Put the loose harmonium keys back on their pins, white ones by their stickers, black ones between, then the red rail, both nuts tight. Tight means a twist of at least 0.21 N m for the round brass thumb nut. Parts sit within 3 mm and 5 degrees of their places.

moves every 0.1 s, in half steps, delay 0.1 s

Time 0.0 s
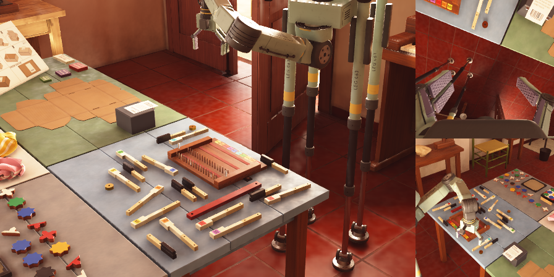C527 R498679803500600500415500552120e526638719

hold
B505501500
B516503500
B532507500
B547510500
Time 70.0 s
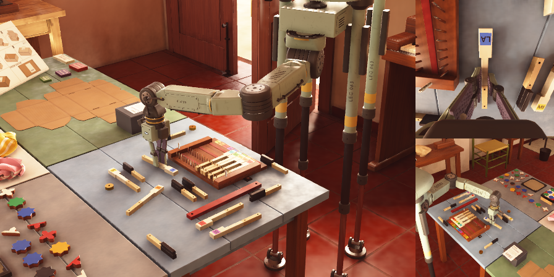C527 R451741700500600500430500429012e532673661

R504460501500494500500
R514446500500488500500e509482493
R534448502500470500500e526482485
R557464503500448500500
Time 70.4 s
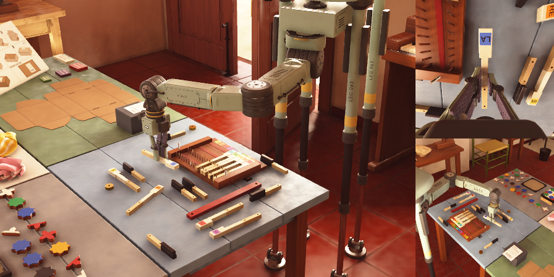C527 R452734700500600500433500426011e533669660

R579480504500428500500
R595494506502414498500
R604500507502404498500
R608500507502400498500
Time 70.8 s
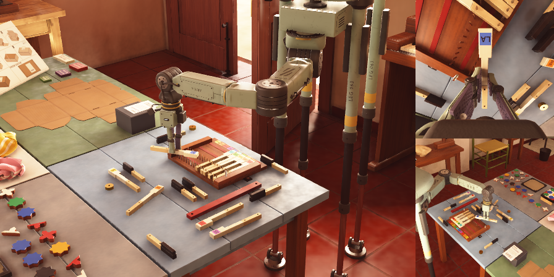C527 R467729701499600500474500404011e545667654

R606502507500404498500
R597502506500410498500
R579502506502426498500
R557500503502448498500
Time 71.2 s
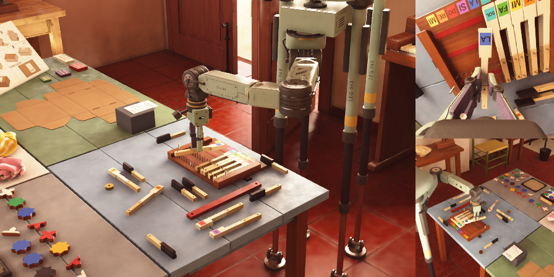C527 R488729703499600499540500408011e561665649

R532504502502470498500
R514508500500488498500
R504510501
R500508500
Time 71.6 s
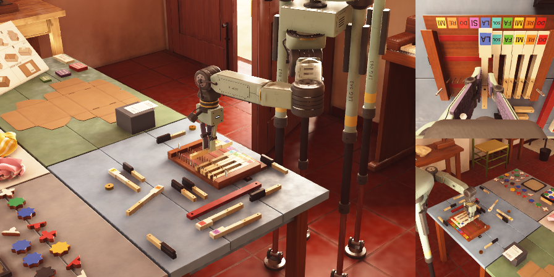C527 R496730703499600500562500421011e568665648

hold
hold
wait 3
R500502500
R500506502
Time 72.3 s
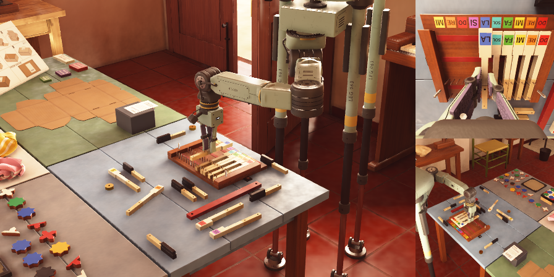C527 R496731703500600500562500421011e568666648

R498508502
R498510500
R500510500
R502510500
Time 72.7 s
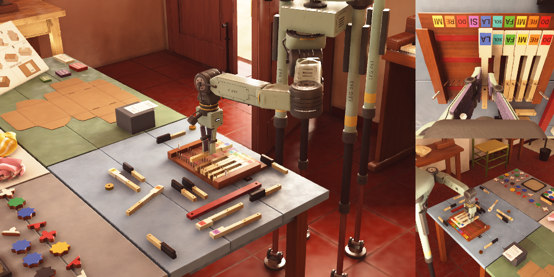C527 R496733703500600500562500421011e567666648

R500510500
R500510500
R500512500
R500510500
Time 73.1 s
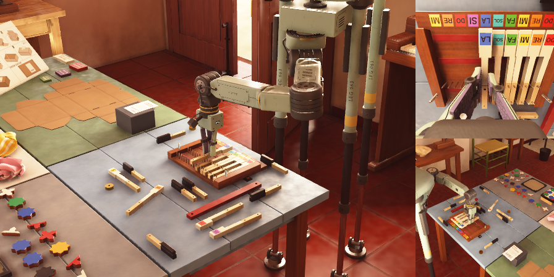C527 R496735703500600500562500421011e567667648

R500510500
R500510500
R500510500
R500508500
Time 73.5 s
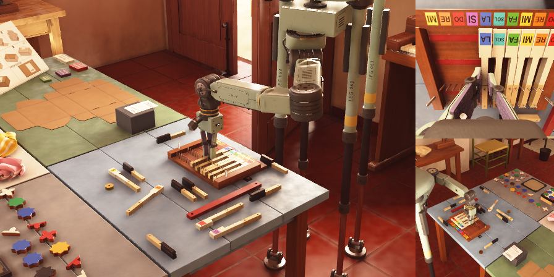C527 R496737703500600500562500421011e567668648

R500504500500500500510
R500502500500500500505
hold
R500500500
